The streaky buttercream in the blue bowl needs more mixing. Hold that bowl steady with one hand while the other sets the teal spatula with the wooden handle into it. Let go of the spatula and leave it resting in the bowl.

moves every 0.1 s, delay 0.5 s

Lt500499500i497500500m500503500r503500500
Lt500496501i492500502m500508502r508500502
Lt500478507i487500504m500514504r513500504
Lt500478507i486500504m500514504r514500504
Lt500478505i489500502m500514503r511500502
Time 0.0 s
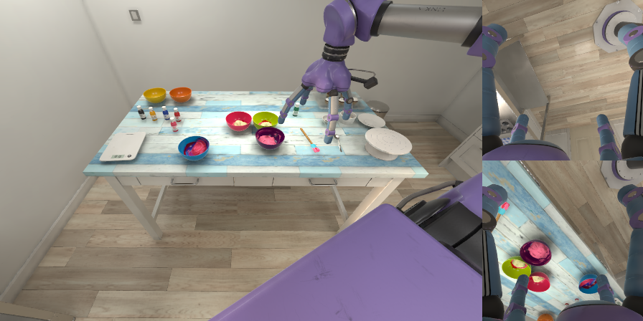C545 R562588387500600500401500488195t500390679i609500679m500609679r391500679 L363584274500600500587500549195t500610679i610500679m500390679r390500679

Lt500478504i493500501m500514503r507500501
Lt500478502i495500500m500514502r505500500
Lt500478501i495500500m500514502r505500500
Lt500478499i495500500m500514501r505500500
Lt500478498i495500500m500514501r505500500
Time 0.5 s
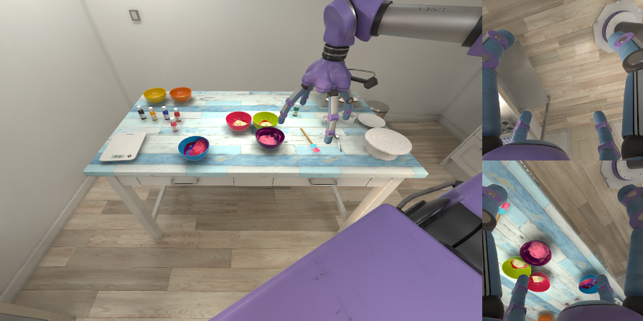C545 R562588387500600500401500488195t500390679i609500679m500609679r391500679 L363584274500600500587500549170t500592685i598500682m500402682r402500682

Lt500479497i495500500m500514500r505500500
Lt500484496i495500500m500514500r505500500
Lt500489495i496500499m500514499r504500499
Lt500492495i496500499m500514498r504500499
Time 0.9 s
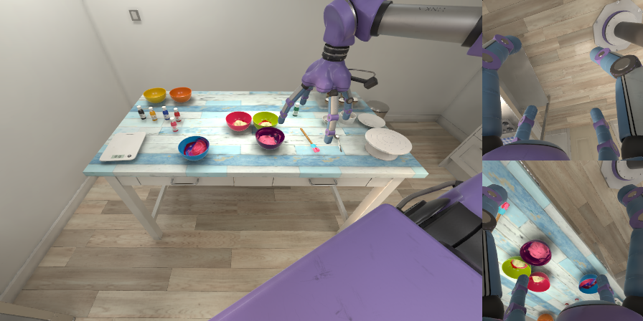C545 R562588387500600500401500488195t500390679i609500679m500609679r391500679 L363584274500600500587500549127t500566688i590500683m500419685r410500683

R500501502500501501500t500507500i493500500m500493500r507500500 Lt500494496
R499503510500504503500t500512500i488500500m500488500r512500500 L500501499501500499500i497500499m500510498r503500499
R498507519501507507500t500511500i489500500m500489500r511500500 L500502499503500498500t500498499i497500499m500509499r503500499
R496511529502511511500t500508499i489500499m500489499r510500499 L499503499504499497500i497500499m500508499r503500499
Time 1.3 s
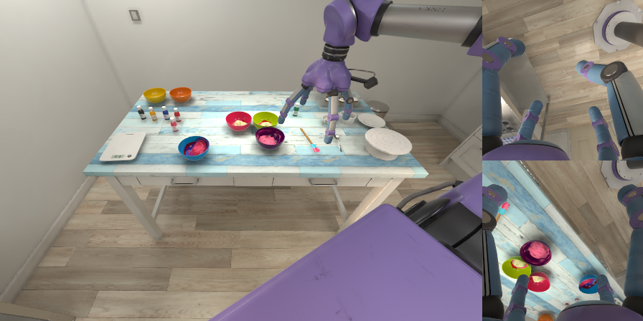C545 R562588387500600500401500488195t500390679i609500679m500609679r391500679 L363584274500600500587500549085t500540685i584500683m500435685r416500683

R495514536502515514500t500505500i489500500m500489500r511500500 L500504500505499496500i496500499m500507499r504500499
R496517542502517515500t500505500i489500500m500489500r511500500 L501506502506499495500i496500499m500507499r504500499
R495518544502519516500t500506500i488500500m500488500r512500500 L501509503508499495500i496500499m500507499r504500499
R497519544502520517500t500508500i489500500m500489500r511500500 L503510507509499494500i496500499m500507499r504500499
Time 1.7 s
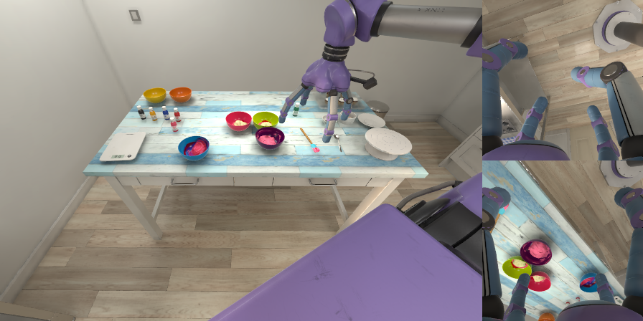C545 R561589389498600500400498491186t500397679i603500679m500603679r397500679 L363584273501600500587499549062t500531679i580500682m500449684r420500682

R498519543503520517500t500508500i489500500m500489500r511500500 L505512511510500493500i496500499m500507499r504500499
R500520542503521516500t500509500i488500500m500488500r512500500 L506515515510500493500m500507499
R501519541503521516500t500509500i488500500m500488500r512500500 L507517519511500493500m500507499
R502519539503520516500t500509500i488500500m500488500r512500500 L509519524512500492500m500507498
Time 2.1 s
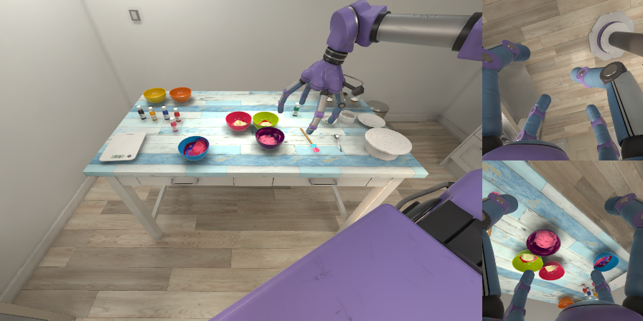C545 R559595403480598504403480510163t500406679i589500679m500589679r411500679 L363586274506599508586491550052t500530679i575500680m500458682r425500680

R503519538504520517500t500509500i488500500m500488500r512500500 L510520527513500491500m500506498
R505519536505521517500t500509500i488500500m500488500r512500500 L509523529513499491500
R507518533505521516500t500511500i488500500m500488500r512500500 L508525529514498491500
R509518530505521516500t500512500i488500500m500488500r512500500 L508525529514498491500
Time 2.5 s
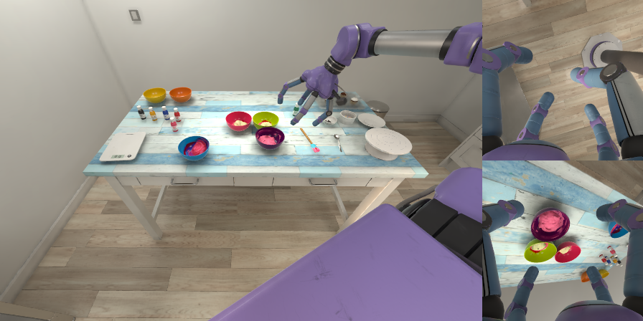C545 R557602419462592513414460533143t500415679i577500679m500577679r423500679 L365590278514597520585477548045t500530679i571500679m500466681r429500679

R510518527505521516500t500512500i488500500m500488500r512500500 L508524528514498491500m500501500
R512517523505520516500t500512500i488500500m500488500r512500500 L509519526512498491500
R513517520505520515500t500512500i487500500m500487500r513500500 L510515524511499492500
R513517516505521515500t500512500i488500500m500488500r512500500 L511510525511499492500
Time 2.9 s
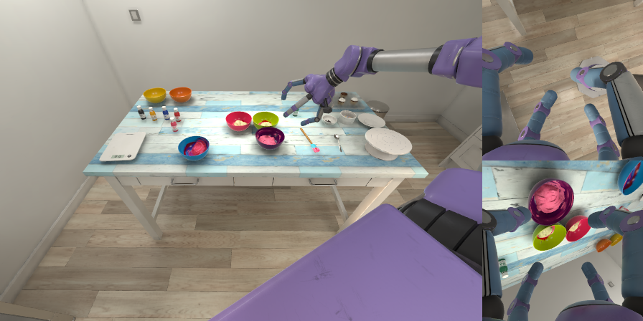C545 R558610438447579531443439555114t500428679i561500679m500561679r439500679 L369599290527588539580457542037t500530679i570500679m500474679r430500679

R514517513505521515500t500512500i494500500m500494500r506500500 L511507524510499493500
R514516511504522515500t500512500i495500500m500495500r505500500 L509503525509499494500
R514515508503522515500t500503499i497500499m500497499r503500499 L508501526508499494500
R514515505503522514500t500504498i491500497m500490497r510500497 L508500528508500493500
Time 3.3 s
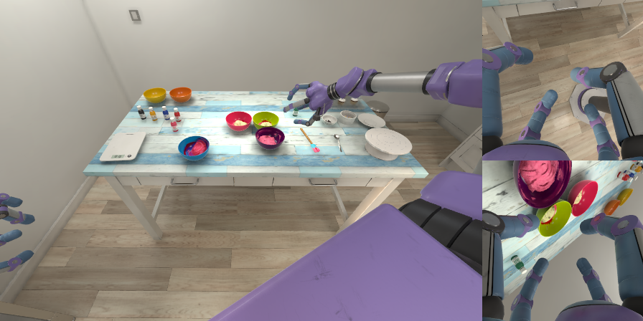C545 R562617450443564552476427564085t500443679i547500679m500547679r453500679 L373608301537575555572440534036t500530679i570500679m500475679r430500679

R516514503502523513500t500505500i499500500m500499500r501500500 L509500530507500493500
R514513502500523513500t500506499i493500498m500494498r506500498 L508501532506499493500
R513511502499523513500t500510496i487500494m500488494r512500494 L509502534505499492500
R512510502497523512500t500501501i503500501m500503501r497500501 L511502536504500492500
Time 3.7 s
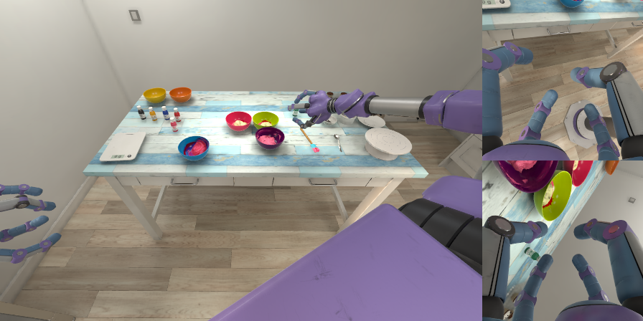C545 R568623456449549571511422561059t500458679i537500679m500537679r463500679 L377611312543562565565428525035t500530679i570500679m500475679r430500679

R511511502495524513500t500499502 L513503540504500491500
R509509504493523513500 L515504542503500491500
R509504506493522513500 L517506543502500491500
R510502508492521513500 L518506543501500492500
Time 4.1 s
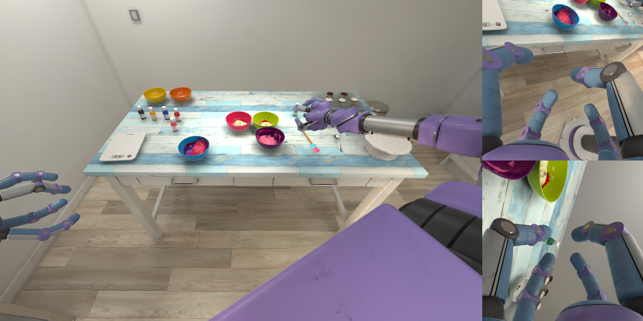C545 R576628458467539586545426551048t500464678i532500678m500532678r468500678 L381611325549550571557419517035t500530679i570500679m500475679r430500679

R512499510492521512500 L518507543500500493500
R513497512491520513500 L520507542499501494500
R514497513490520513500 L521508542498501494500
R514496513489519513500 L522509541497500495500
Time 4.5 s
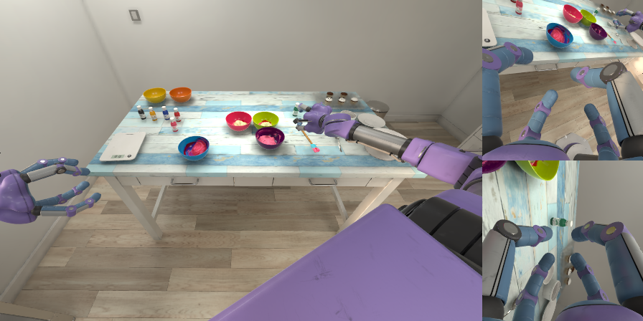C545 R581632460486540591568438538047t500466679i532500678m500532678r468500678 L385611339555540574547413513035t500530679i570500679m500475679r430500679

R513496511488519514500 L522510540497500496500
R512497510487518514500 L523511539497500497500
R510499508487518514500 L524512538496500497500
R508501505487517514500 L525514537495500498500
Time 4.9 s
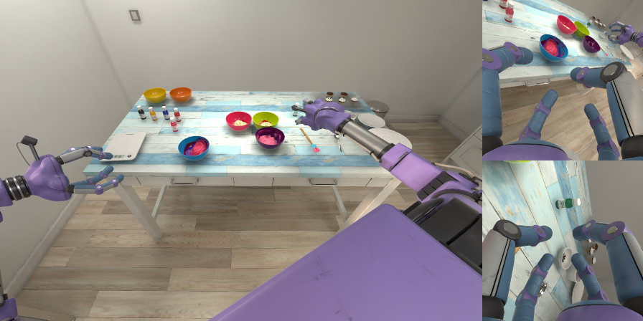C545 R587633464507552585589459518050t500465679i534500679m500534679r465500679 L394614360561532573535407511035t500530679i570500679m500475679r430500679

R506502503486517514500 L525516536495500499500
R504504500485516513500 L525517534494499501500
R501506497484516513500 L525519532493499502500
R499510492484516512500 L524519529494499503500
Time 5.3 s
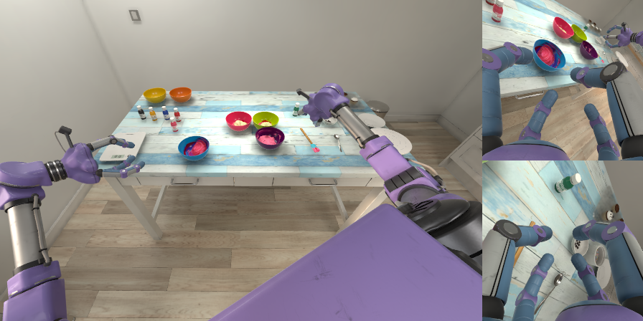C545 R592632468515566573597477501050t500465679i534500679m500534679r465500679 L403618375564530571529405514035t500530679i570500679m500475679r430500679

R496512489483515511500 L521519526494499503500
R495514486483514509500 L517518521495499503500
R494514486485512508500 L514516516495499503500
R495513487488509506500 L510513512496499503500
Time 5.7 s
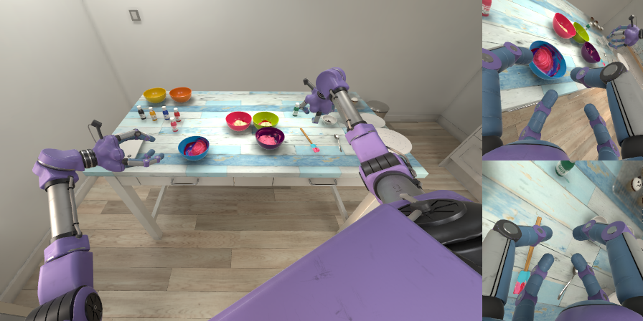C545 R596633469515583554598496480050t500465679i534500679m500534679r465500679 L414624391566533568527406520035t500530679i570500679m500475679r430500679

R497510489491507504500 L507509509497499503500
R498506494 L503506504
hold
R500500499 L500500500
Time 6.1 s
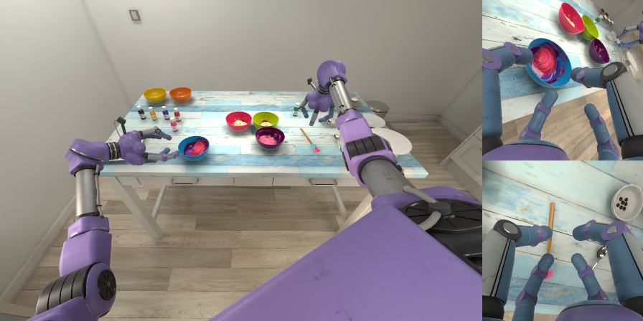C545 R594639464508596527590505456050t500465679i534500679m500534679r465500679 L425633403564542564530409529035t500530679i570500679m500475679r430500679

hold
hold
R500501501500497499500 L500501500
R500502501499494499500 L500503501
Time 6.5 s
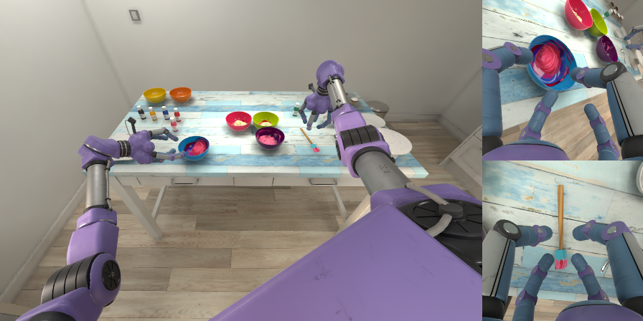C545 R592643459503599514584505446050t500465679i534500679m500534679r465500679 L428637407562547563533412533035t500530679i570500679m500475679r430500679

R500503500499492499500 L500504501
R501503500500490499500 L500504501500499501500
R501503501500488498500 L500505501
R501504501500485498500 L501505501499499500500
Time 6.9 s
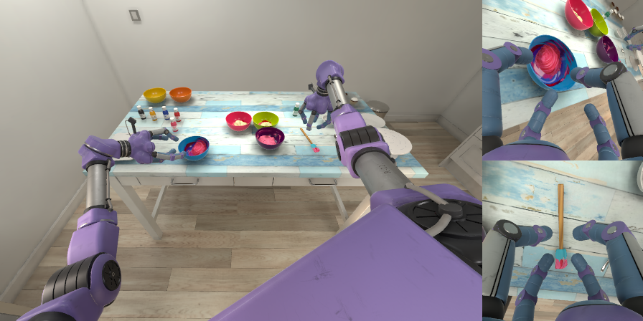C545 R592643459504599514584504446050t500465679i534500679m500534679r465500679 L428637407562547563533412534035t500530679i570500679m500475679r430500679

R500504501499483498500 L501506501499499500500
R501504500499482498500 L502506501
R500504500499482498500 L502507502500498501500
R500504500500482497500 L501507502
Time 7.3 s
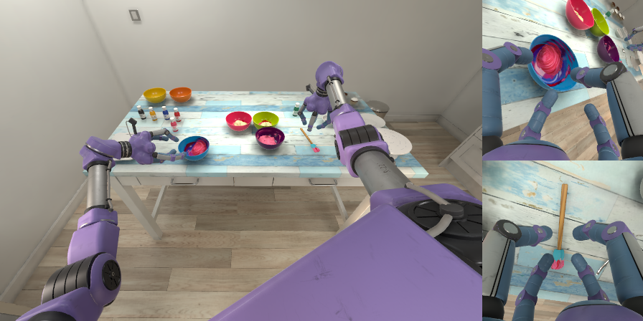C545 R592645459504599513590503456050t500465679i534500679m500534679r465500679 L428639408562547563533412534035t500530679i570500679m500475679r430500679

R500504500500481497500 L502507502499498501500
R500504500499481497500 L502508502499498501500
R500504500499482498500 L502509503499498501500
R500503501499482498500 L502510503499498501500
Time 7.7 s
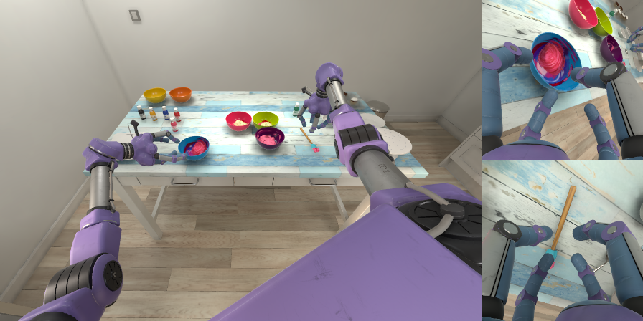C545 R593646459504599513598499479050t500465679i534500679m500534679r465500679 L429641408561548563533412535035t500530679i570500679m500475679r430500679

R500504501499481498500 L502509503
R500504500499481497500 L503509503500499500500
R500504500500482497500 L503508503
R500504500500482498500 L503507503
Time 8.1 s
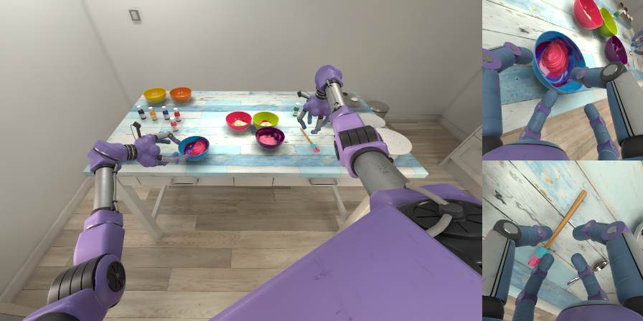C545 R593648459504599514600496503050t500465679i534500679m500534679r465500679 L429644409559549565533413536035t500530679i570500679m500475679r430500679

R500504500499481498500 L502507502
R500504500499481497500 L502507502
R500504500499482497500 L502506502
R500505500499482498500 L502506502
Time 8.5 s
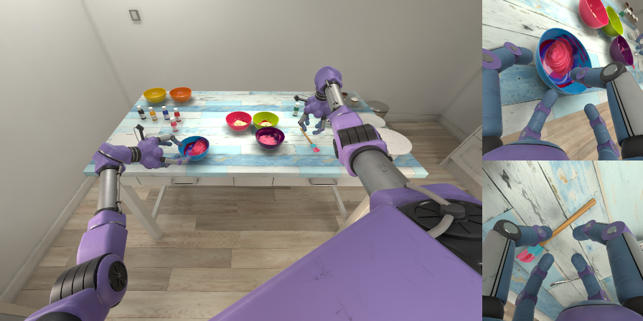C545 R593649459504599513594492533050t500465679i534500679m500534679r465500679 L430648410557550565533413538035t500530679i570500679m500475679r430500679

R500505500499482498500 L501505502
R500505501500483498500 L501505502
R500507501500485498500 L501504502
R500510500500489498500 L502503501
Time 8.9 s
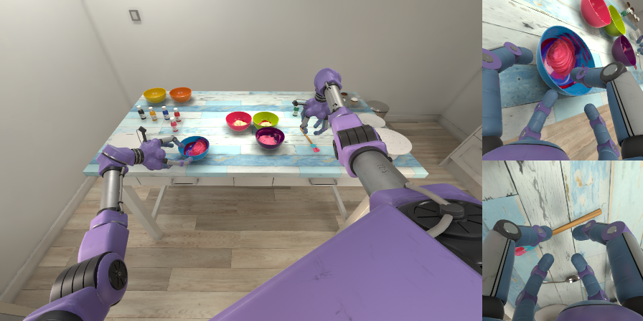C545 R593651459504599513583490555050t500465679i534500679m500534679r465500679 L431651411557550566533413538035t500530679i570500679m500475679r430500679

R500514500500494499500 L501503501
R500516500 L501503501
R500514500 L500502501
R500510500 L500502501
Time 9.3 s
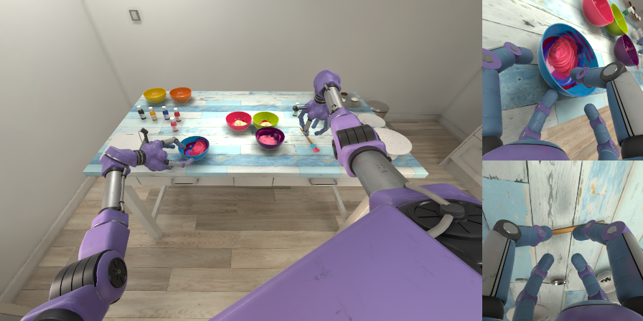C545 R593653459504599513563487577050t500465679i534500679m500534679r465500679 L432654412556550566533413538035t500530679i570500679m500475679r430500679

R501505500 L500501500
hold
R500500500
hold
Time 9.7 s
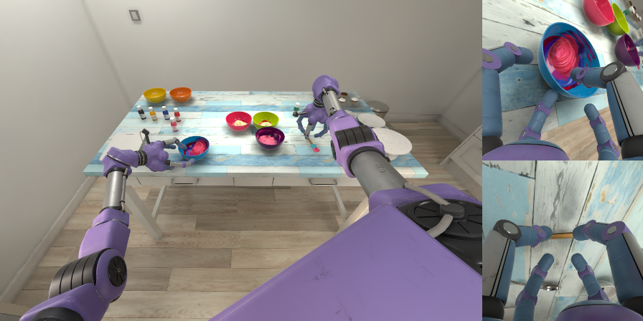C545 R593659459504599513554487583050t500465679i534500679m500534679r465500679 L432655413556550566533413538035t500530679i570500679m500475679r430500679

hold
R500501500
R499503500
R499504501
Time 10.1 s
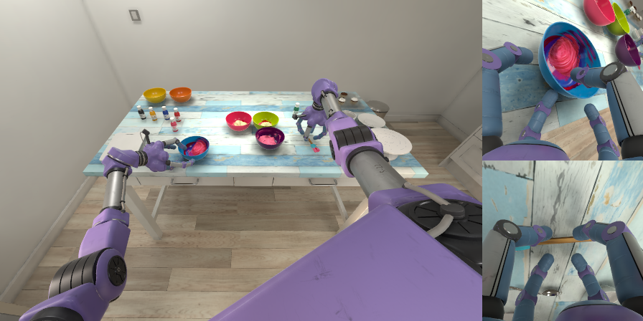C545 R593661459504599513554487583050t500465679i534500679m500534679r465500679 L433655413556550566533413538035t500530679i570500679m500475679r430500679

R500505501
R500505500
R500505499
R500500500
hold
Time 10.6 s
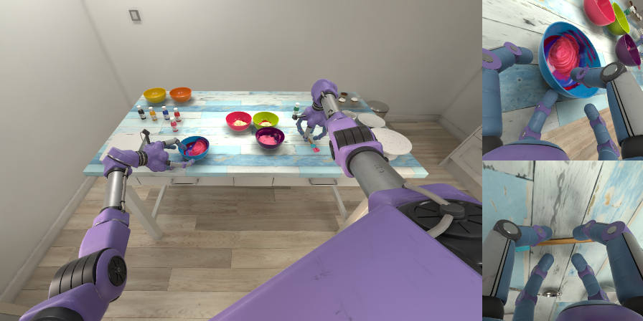C545 R593662459504599513554487583050t500465679i534500679m500534679r465500679 L433655413556550566533413538035t500530679i570500679m500475679r430500679

hold
hold
hold
hold
R500505500t500505500i495500500m500495500r505500500
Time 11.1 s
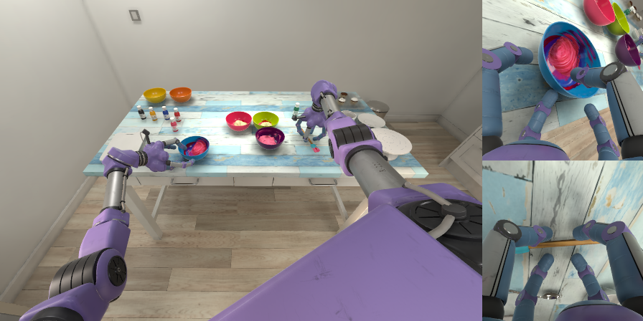C545 R593663460504599513554487583049t500466679i534500679m500534679r465500679 L433655413556550566533413538035t500530679i570500679m500475679r430500679

R500508501
R500508500i495500500m500495500r505500500
R500507500t500502502i495500500m500495500r505500500
Rt500501502i495500500m500495500r505500500
Rt500502502i495500500m500495500r505500500
Rt500502502i494500500m500494500r506500500
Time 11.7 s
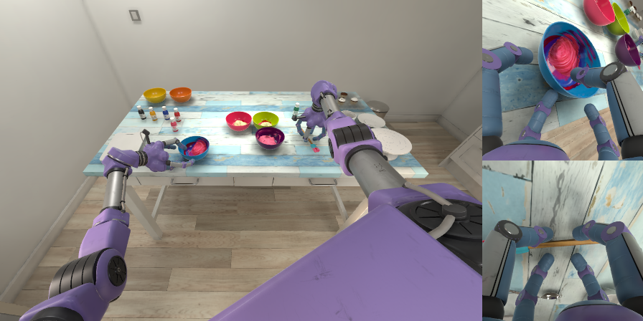C545 R593664460504599513554487583044t500469678i533500679m500533679r467500679 L433655413556550566533413538035t500530679i570500679m500475679r430500679

Rt500502502i494500500m500494500r505500500
Rt500503501i494500500m500494500r505500500
Rt500503501i494500500m500494500r506500500 Lt500497500i497500500r503500500
Rt500503501i494500500m500494500r505500500 Li498500501r502500501
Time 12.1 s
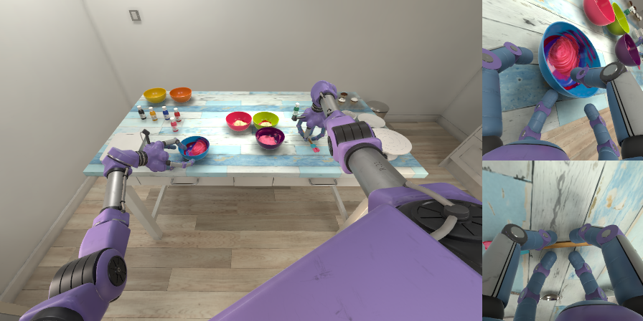C545 R593664460503599513554487583032t500475678i527500679m500527679r473500679 L433655413556550566533413538035t500530679i570500679m500475679r430500679

Rt500502501i494500499m500494499r505500500 Lt500497500i498500501r502500501
Rt500497501i493500499m500493499r499500500 Lt500497500i498500501r502500501
Ri494500500m500499500 Lt500497500i498500501r502500501
Rt500501500i497500498m500496498r505499498 Lt500497500i498500501r502500501
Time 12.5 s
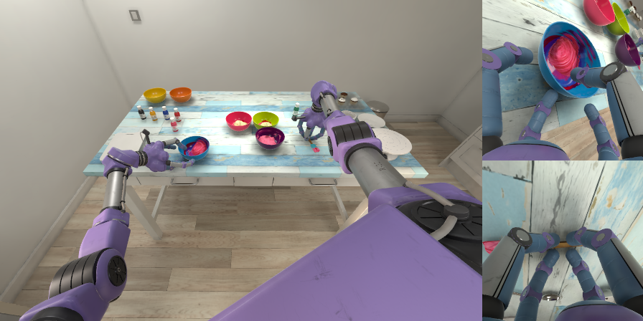C545 R593664460504599513554487583019t500481678i520500679m500520679r479500679 L433655413556550566533413538035t500530679i570500679m500475679r430500679

Rt500505499i494501496m501493496r510499496 Lt500497500i497500501r503500501
Lt500497500i497500500r503500500
Ri493501495m501492495 Lt500497500i496500500r504500500
Rt500503498i492501495m501491495r507498496 Lt500497500i496500500r504500500
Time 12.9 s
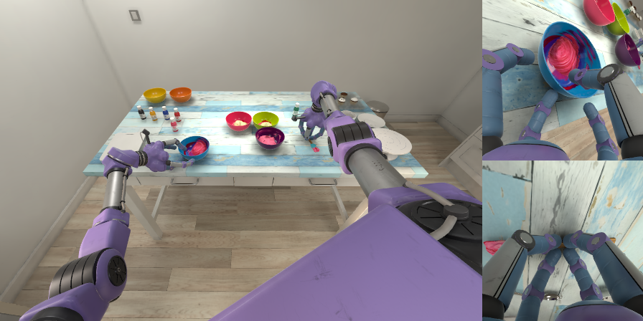C545 R593664460504599513554487583012t500484678i515500679m500515679r483501679 L433655413556550566533413538032t500526679i568500680m500475679r432500680

Rt500504498i491501495m501490494r508498496 Lt500497500
Rt500505497i490502494m501489493r509498495 Lt500497500i496500500r504500500
Rt500506497i489502494m501488493r510498495 Lt500497500
R500504500 Lt500497500i496500500r504500500
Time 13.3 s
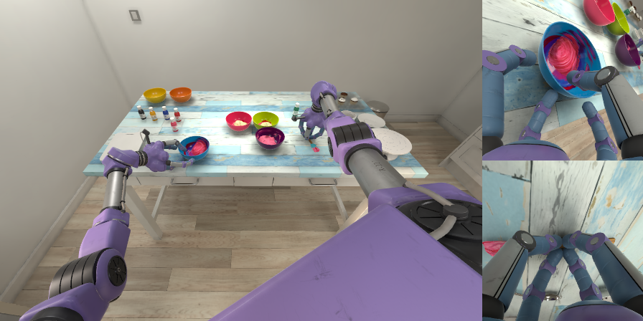C545 R593664460504599514554487583009t500486678i513499679m499514679r486502678 L433655413556550566533413538027t500522679i565500681m500475679r435500681

R500498500t500505497r509498495 Lt500497500
R499489500i491502494m502489494 Lt500497500i497500500r503500500
R496478500i491503495r508498495 Lt500497500i497500500r503500500
R492469499t500503498m502490495r508498496 Lt500497500i497500500r503500500
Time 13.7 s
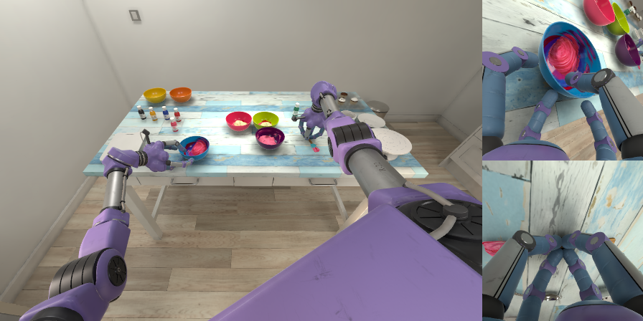C545 R593664460504599514554486583008t500486677i513498678m498514678r486502677 L433655413556550566533413538024t500518679i560500681m500475679r440500681

R485465498500502501500i492503496m502491495r507498496 Lt500497500i497500500r503500500
R477463497501503501500 Lt500497500i497500500r503500500
R468466496502505500500 Lt500497500i497500500r503500500
R462471496503506500500 Li497500500r503500500
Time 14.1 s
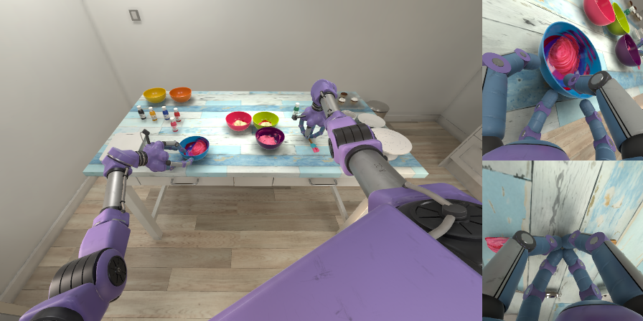C545 R592661460504599513554487583007t500487677i512497678m498513678r487502677 L433655413556550566533413538020t500515679i557500681m500475679r443500681

R457477495504507500500 Li497500500r503500500
R453481494504508500500 Lt500499499i496500500r504500500
R449484494504509501500
R447486495505511501500 Lt500500499i496500500r504500500
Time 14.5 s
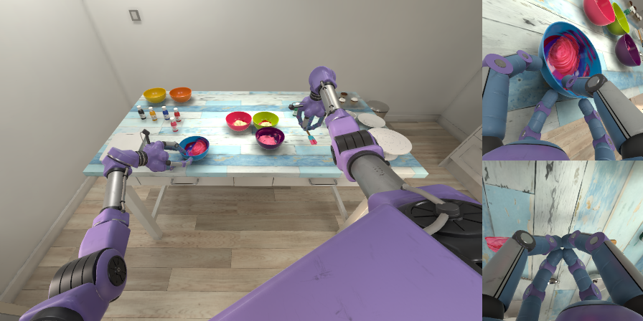C545 R585647459504599515557485581007t500486677i512497678m498513678r487501677 L433655413556550566533413538016t500511679i554500681m500475679r446500681

R447488494506512500500 Lt500499499
R446489493506512500500
R446490493506512500500 Lt500497498r503501499
R445490494507512500500 Lt500497499
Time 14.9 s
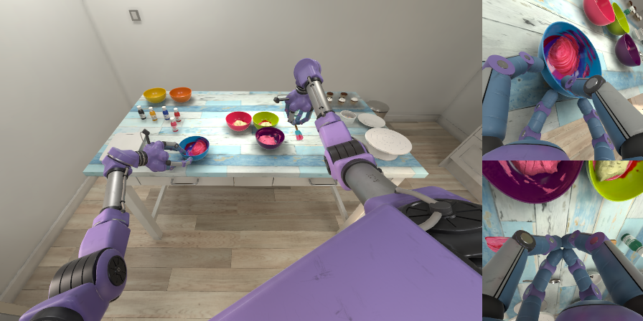C545 R569638457506598520564480575007t500486677i512497678m498513678r487501677 L433655413556550566533413538015t500510679i551500681m500475679r449500681

R445491494507513500500 Lt500496499
R445492494507513500500
R445493494508513499500
R445494493508513499500
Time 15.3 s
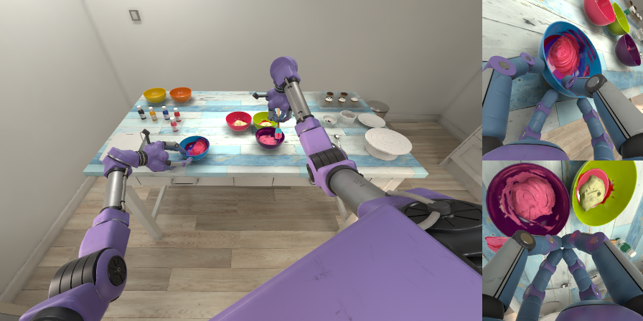C545 R547633454510596528575475561007t500486677i512497678m498513678r487501677 L433655413556550566533413538016t500511679i550500681m500475679r450500681

R445496493507513499500
R445497494507512500500
R444497494507512500500
R445499493507511500500
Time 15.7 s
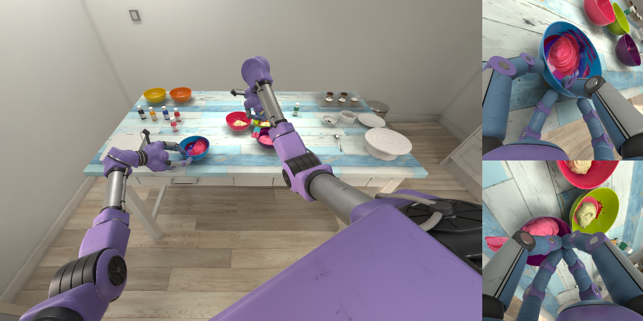C545 R522628452516592536586469540007t500486677i512497678m498513678r487501677 L433655413556550566533413538015t500510679i550499681m500475679r450499681

R445501492507511499500
R446505492507510499500
R447510492506509500500
R451516490505507500500
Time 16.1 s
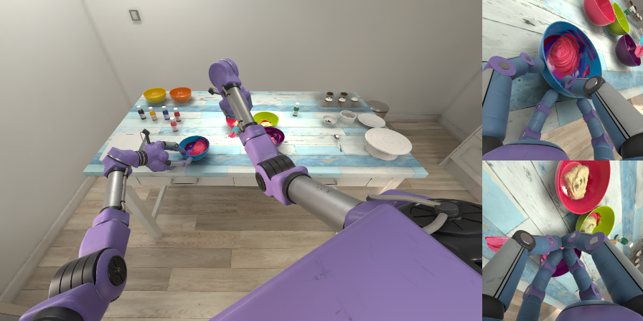C545 R502626449523588541591466523007t500486677i512497678m498513678r487501677 L433655413556550566533413538015t500510680i550499681m500475679r450499681

R459523488504505500500
R466529487503504500500
R476531488
R483527489
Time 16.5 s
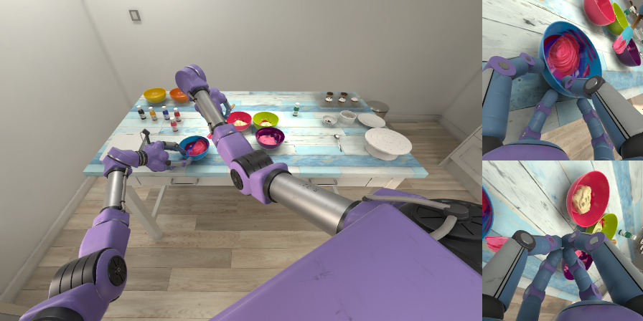C545 R476627446532584545593463502007t500486677i512497678m498513678r487501677 L433655413556550566533413538015t500510679i550499681m500475679r450499681

R490522492
R494516494
R497509497
hold
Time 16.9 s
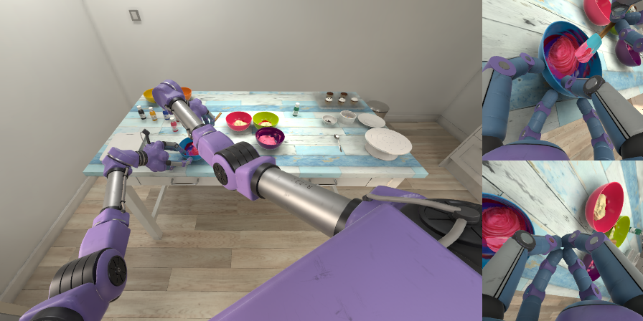C545 R460637441536581546593463492007t500486677i512497678m498513678r487501677 L433655413556550566533413538015t500510679i550499681m500475679r450499681

R499500500500500501500
R500500500
hold
hold
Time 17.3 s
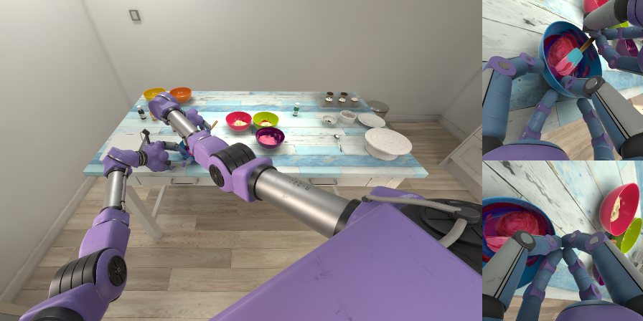C545 R456645438536581546593463492007t500486677i512497678m498513678r487501677 L433655413556550566533413538015t500510679i550499681m500475679r450499681

R499502500
R498504499
R498506498
R498507498500500499500
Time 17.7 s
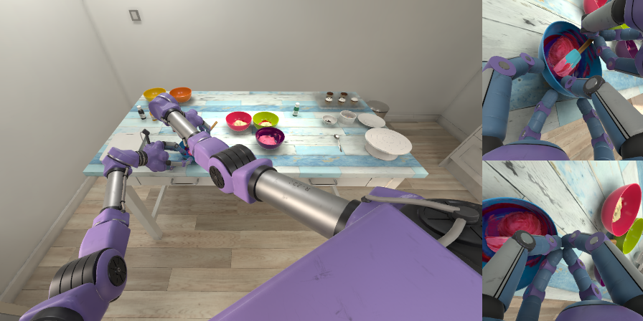C545 R456646437535581546593464492007t500486677i512497678m498513678r487501677 L433655413556550566533413538015t500510679i550499681m500475679r450499681

R498507498
R498505499
R499504499
R499503500
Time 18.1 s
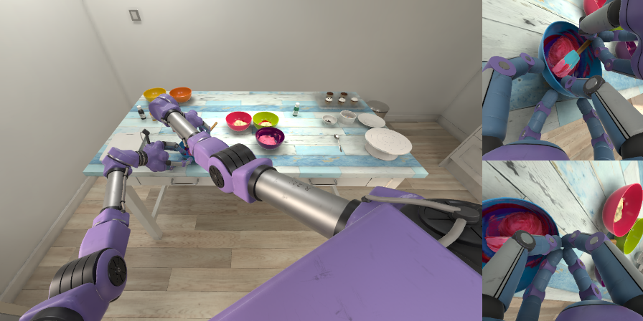C545 R455647437535581546593464492007t500486677i512497678m498513678r487501677 L433655413556550566533413538015t500510679i550499681m500475679r450499681

hold
hold
hold
Rt500501499i495503496m502494496r504499497
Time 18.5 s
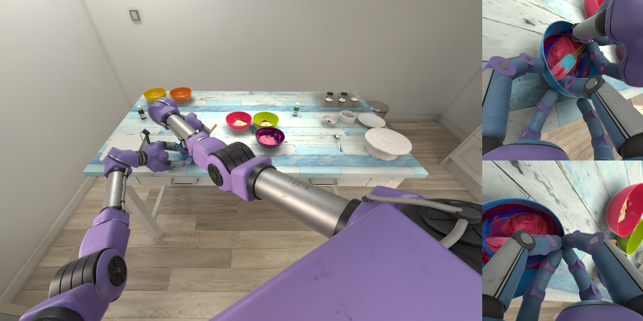C545 R455649436536581546593463492007t500486677i512497678m498513678r487501677 L432655413556550566533413538015t500510679i550499681m500475679r450499681

Rt500493501i504503499m502504499r495499500
Rt500485502i515503501m502515501r485499502
Rt500485502i518503501m502518501r482499502
Rt500488502i516501502m501516502
Rt500494501
